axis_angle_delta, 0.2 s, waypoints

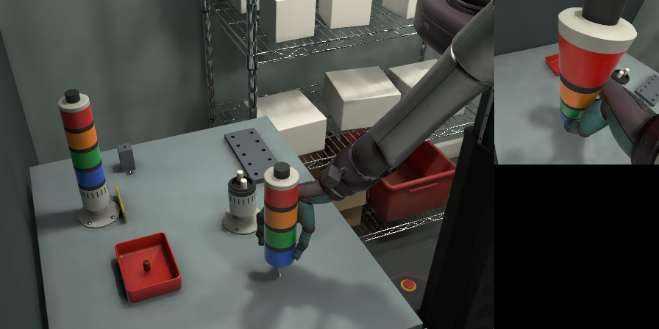R 494 103 98, 37 26 -89, 57 -82 0, 49, tips 15 13 124, 24 77 126, 6 77 126, -10 43 56, -22 42 51. Base. Camera 803 772 833, -28 -75 -60, -93 36 -2

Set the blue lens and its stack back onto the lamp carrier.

position: 0.0 -0.1 6.1; gripper: 3.4; thumb: 0.3 3.2 -0.7; index: -0.1 -1.5 -0.3; middle: 0.0 -1.4 -0.4; ring: 0.0 0.0 0.0; little: 0.0 0.0 0.0
base: 0.1 0.0 0.0
